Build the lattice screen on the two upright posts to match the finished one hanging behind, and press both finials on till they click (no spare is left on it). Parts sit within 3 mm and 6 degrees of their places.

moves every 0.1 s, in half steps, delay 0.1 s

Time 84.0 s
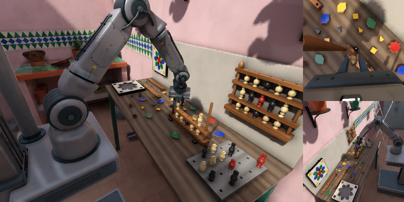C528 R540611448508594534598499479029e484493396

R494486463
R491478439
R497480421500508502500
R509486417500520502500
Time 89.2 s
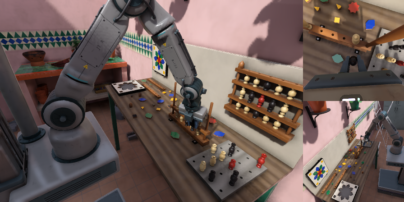C528 R550610402521594527580499440021e486486374

R463474601502462500500
R465474599502462502500
R469478597500462502500
R484486587500468500500
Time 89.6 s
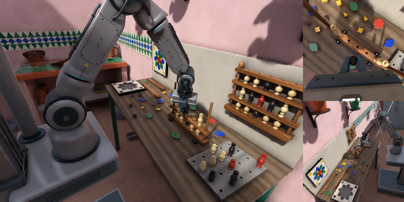C528 R542605423512594532594500466021e481485381

R506496571500478500500
R523504551502488500500e517524532
R527510531
R520510516
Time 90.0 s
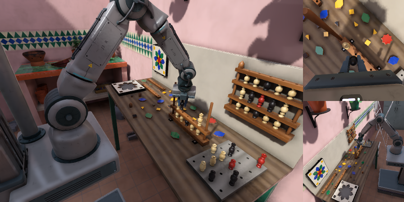C528 R544605437507594533598500480021e482489389

R509508505
R502508500
hold
R500502500
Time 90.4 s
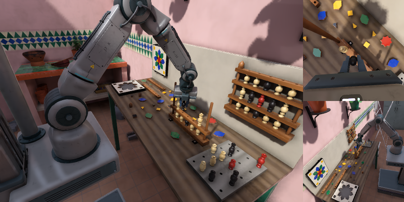C528 R546606439507594534598500479021e485491390

hold
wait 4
R498508498
R498514496500500498500
R500516498
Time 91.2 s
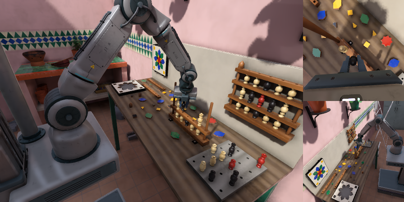C528 R546608438507594534598500479021e485491390

R500514500
R500512500
R500512498
hold
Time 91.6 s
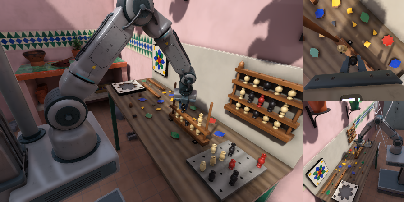C528 R546611438508594534598499479021e487493390

R500502500
hold
hold
R500500500500500500510
